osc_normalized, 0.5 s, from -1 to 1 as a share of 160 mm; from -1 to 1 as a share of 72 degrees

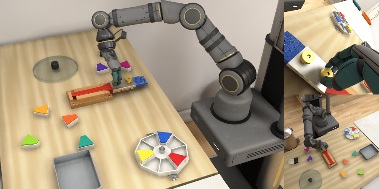R 452 -177 50, 1 0 -100, 2 100 0, 18, tips 13 24 104, 18 54 105, 3 55 105. Base. Camera 733 853 843, -27 -73 -63, -94 35 0

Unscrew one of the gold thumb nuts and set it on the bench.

[0.003, 0.012, -0.001, 0.001, -0.001, -0.502, 0.26, -0.003, -0.084, 0.008, 0.002, 0.068, 0.002, -0.001, 0.054, 0.002, 0.000, 0.000, 0.000]
